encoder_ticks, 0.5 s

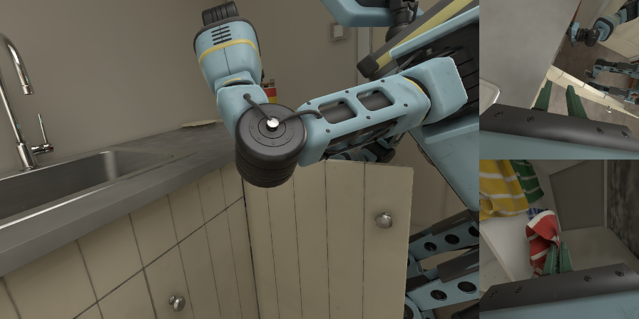R joints 56 21 -61 102 -42 -65 -12, 575 -91 682, 96 -3 -26, 26 -1 96, 4. L joints 103 51 -30 110 105 -109 -20, 470 254 1014, 9 -46 -88, -98 -18 0, 28. Torso joints 300. Base. Camera 133 819 1064, 54 -80 -26, -84 -53 -12
2681,2289,1350,3208,1568,1305,1917,4,3222,2633,1706,3300,3239,806,1818,28,300,0,0,2048

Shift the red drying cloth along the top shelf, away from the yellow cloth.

2684,2293,1356,3229,1574,1296,1903,0,3222,2633,1706,3300,3239,806,1818,28,300,0,0,2048
